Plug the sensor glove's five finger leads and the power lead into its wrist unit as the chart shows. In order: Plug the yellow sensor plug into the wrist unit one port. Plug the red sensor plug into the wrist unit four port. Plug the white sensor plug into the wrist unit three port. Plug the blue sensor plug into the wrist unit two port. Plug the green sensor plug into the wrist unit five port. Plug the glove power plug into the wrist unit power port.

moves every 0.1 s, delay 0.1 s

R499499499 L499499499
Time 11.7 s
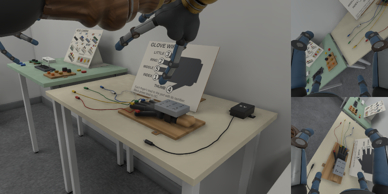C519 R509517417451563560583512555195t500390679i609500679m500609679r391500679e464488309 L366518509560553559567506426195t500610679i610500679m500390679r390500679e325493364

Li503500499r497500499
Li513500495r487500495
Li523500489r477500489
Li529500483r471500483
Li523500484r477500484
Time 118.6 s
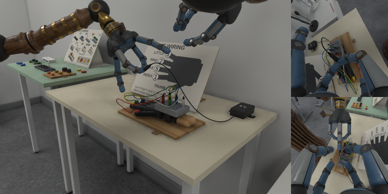C519 R536508429433565534573553542054t500464679i537500679m500537679r463500679e524482321 L501543447558576470454500411000t500509663i623500674m500492663r377500674e361521457

R476521511500501500500t500506500i495500500m500495500r505500500
R468528516t500506500i495500500m500494500r505500500
R464533518t500506500i495500500m500495500r505500500e484521505
R463534518500501499500t500506500i495500500m500494500r505500500e484520505
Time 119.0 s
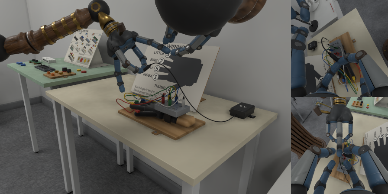C519 R523520435433565535573554542038t500472679i531500679m500530679r469500679e518490322 L501543447558576470454500411000t500509663i623500674m500492663r377500674e361521457

R465533517t500506500i495500500m500494500r505500500e483520506
R466531517t500506500i495500500m500494500r505500500e483519508
R473525514500501500500t500506500i495500500m500494500r505500500e486514507
R480517510t500506500i494500500m500494500r506500500e491509506
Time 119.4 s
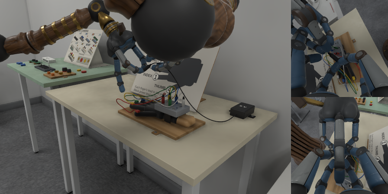C519 R510534443433566535574553541024t500480679i525500679m500524679r475500679e511499324 L501543447558576470454500411000t500509663i623500674m500492663r377500674e361521457

R488510505t500506500i494500500m500494500r506500500
R493505502t500506499i494500499m500494499r506500499
Rt500506499i494500499m500493499r506500499
Rt500506500i494500500m500494500r506500500
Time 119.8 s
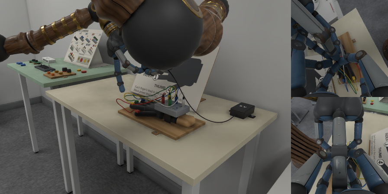C519 R507537444433566535574553540010t500487679i518500679m500517679r482500679e509500325 L501543447558576470454500411000t500509663i623500674m500491663r377500674e361521457

R499499500t500500499m500499500
Rt500499499i495500500r505500500
Ri494500500
Ri498500499m500497499r502500499
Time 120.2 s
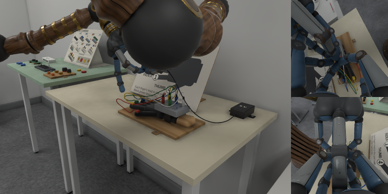C519 R507537444434566536574553540011t500486679i514500680m500517680r485500680e509500325 L501543447558576470454500411000t500509663i623500674m500491663r377500674e361521457

Rt500508496i489500493m500486493r512500493
Rt500514492i480500486m500478487r521500487
Rt500514492i479500486m500478487r522501486
hold
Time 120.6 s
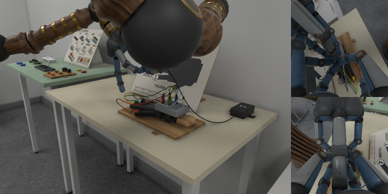C519 R507537444433566536574553540006t500488678i512500678m500514679r487499679e509500325 L501543447558576470454500411000t500509663i623500674m500491663r377500674e361521457

Ri481500488
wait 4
R499499499
hold
hold
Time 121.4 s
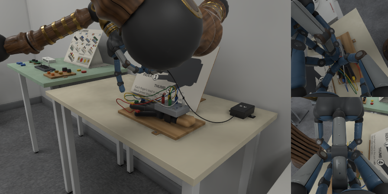C519 R507537444434566536574553540006t500489678i512500678m500514679r487499679e509500325 L501543447558576470454500411000t500509663i623500674m500491663r377500674e361521457

R499499500
hold
R500498499 Lt500499499m500502499
Lt500501500m500501500
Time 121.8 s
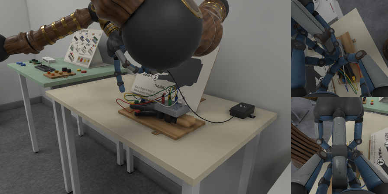C519 R507537444433566536574553540006t500489678i512500678m500514679r487499679e509500325 L501543447558576470454500411000t500509663i623500674m500491663r377500674e361521457

R502496498 Lm500499500
R504495497 Lt500504500i507500496m500495500r492500496
R508493495 L497499501t500510500i515500490m500489500r485500490
R513492492 L494498503t500510500i516500489m500489500r485500490
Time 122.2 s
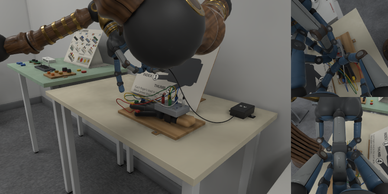C519 R509535443434566536574553540006t500489678i512500678m500514679r487499679e510499324 L501543447558576470454500411007t500514663i630500670m500487663r370500670e361521457

R518491489501498498500 L488497506i514500489r488500491
R522493487501494495500 L481495510i509500493r490500492
R522495488501490492500 L473495516502500501500i506500495e485502500
R517496491501487490500t500514491i480501487m500478486r522501486 L467495523507502503500r496500496e484499506
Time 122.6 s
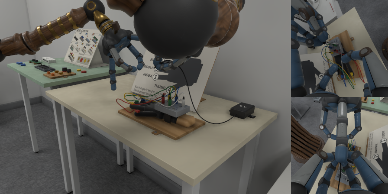C519 R519533437435569531574548547006t500489678i512500678m500514679r487499679e515494324 L494541451558576471454501411021t500520663i644500659m500480663r357500660e356523454

R513497493501485489500t500516490i477501485m500475484r525501484 L462496529511503506500r498500498e485496511
R512497494501485488500t500518489i475501483m500472482r527501482 L459497531513504508500i501500499e485493515
R512498494501485488500t500518488i474501481m500471480r528501480 L458498533514504509500r499500499e485492518
R511498494501485488500i474501482 L458498533515504509500e484491520
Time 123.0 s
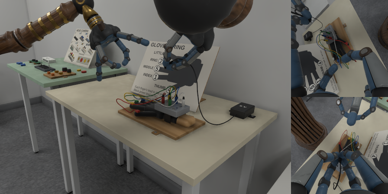C519 R525532434442579519568534564006t500489678i512500678m500514679r487500679e521486327 L476540465550585483449512415021t500521663i645500658m500479663r355500658e348522457

R512496495501485488500 L459499534515505509500e482490520
R512494496501486488500 L459500535516505509500e480488520
R509496499501486488500 L458501535516504509500e479488520
R505499503501485488500 L458501535515504509500e477487520
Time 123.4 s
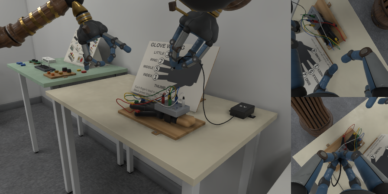C519 R531531432454588509557522579005t500489677i512500678m500514679r487500678e525479329 L459540480539592501442525423021t500521663i646500658m500479663r354500657e338519463

R501504505501485488500 L460501534515504509500e477486519
R499509504501486488500 L463502532514503509500e477485517
R498513501501486488500 L467502527512503508500e480487515
R498514499502485488500 L473501522510503506500e483489512
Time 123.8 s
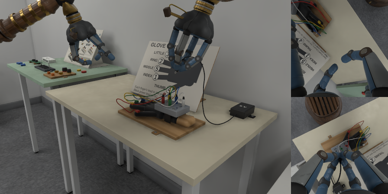C519 R532536434469595502541511590005t500489677i512500678m500514679r487500678e527476331 L443541495528594518434533432021t500521663i646500658m500479663r354500657e326513469

R498515499502485488500 L481500516507502504500e488492509
R498514499502486488500 L488500509504501503500e494494506
R498515499502486488500 L493500505
R498515498501485489500e502497499
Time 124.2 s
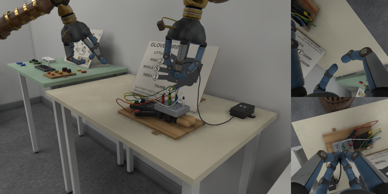C519 R532543434486599500521503598005t500489677i512500678m500514679r487500678e527476330 L437542500525594524432534436021t500521663i646500658m500479663r354500657e322511471

R498517499501486490500e501498500
R498521499501488490500e499502499
R498522499501492493500e497505500
R499518500
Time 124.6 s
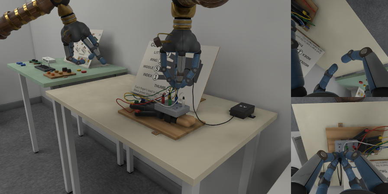C519 R532552434500600500503500600005t500489677i512500678m500514679r487500678e527477329 L437542500525594524432534436021t500521663i646500658m500479663r354500657e322511471

R500512499
R499507499t500513492i482501489m499477486r521502487
R499502499t500512493m499478487r520502488
Rm499478486
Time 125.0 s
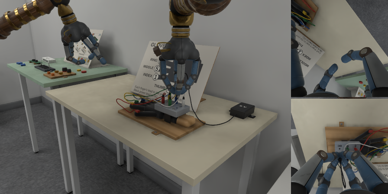C519 R532556434500600500503500600006t500489678i512500678m500515679r487500679e526478330 L437542500525594524432534436021t500521663i646500658m500479663r354500657e322511471

Ri482501489
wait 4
L500499498
hold
hold
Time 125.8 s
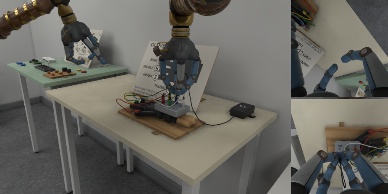C519 R532556434500600500503500600006t500489678i512500678m500514679r487500679e526478329 L437542500525594524432534436021t500521663i646500658m500479663r354500657e322511471

hold
R499505499
R499511498
R499515498
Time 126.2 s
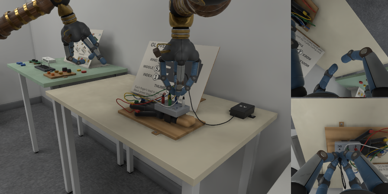C519 R532558433500600500503500600006t500489678i512500678m500514679r487500679e525479329 L437542500525594524432534436021t500521663i646500658m500479663r354500657e322511471

R499516499501500499500
R499511500
R499505499
R500501499i480500487m500479487r521500487
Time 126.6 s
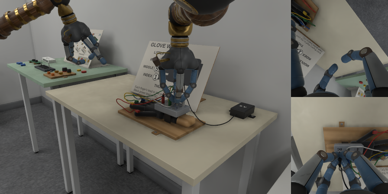C519 R532563433500600500503499600006t500489678i512500678m500514679r487500679e524482329 L437542500525594524432534436021t500521663i646500658m500479663r354500657e322511471

hold
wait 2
R499500499
hold
R499502499499500500500
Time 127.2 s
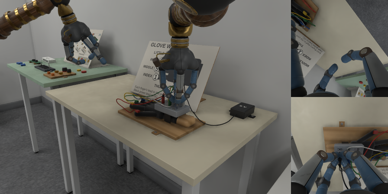C519 R532564433501600501503499600006t500489678i512500678m500514679r487499679e524482329 L437542500525594524432534436021t500521663i646500658m500479663r354500657e322511471

R499504500
R499505500
R499504499
R499504499
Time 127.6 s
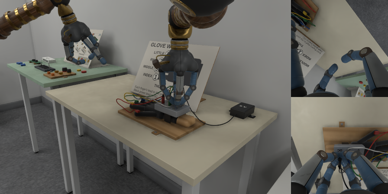C519 R532566434500600500503500600006t500489678i512500678m500514679r487499679e523483330 L437542500525594524432534436021t500521663i646500658m500479663r354500657e322511471

R499506499t500514492i479500486m500478486r522501486 L499500499
R499508498t500515491i476500485m500475484r525501484e500500503
R499509498500500501500t500517489i474500482m500472482r527501482
R499509498t500518488i473500481m500471480r528501480
